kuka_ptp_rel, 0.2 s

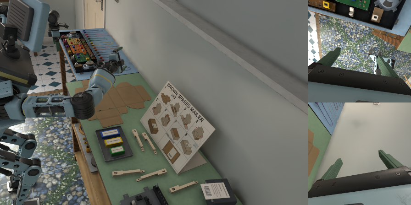R joints 130 31 -92 88 35 -15 -48, 719 -10 284, 71 69 -9, -17 30 94, 110. L joints 26 109 14 112 110 -90 25, 411 460 164, 0 0 -100, 0 -100 0, 110. Torso joints 318. Base. Camera 174 -1268 1017, 44 66 -61, 88 -45 14

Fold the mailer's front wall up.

R: PTP_REL {A1 1.33, A2 -0.88, A3 -1.40, A4 -1.49, A5 3.78, A6 -4.35, A7 1.83}
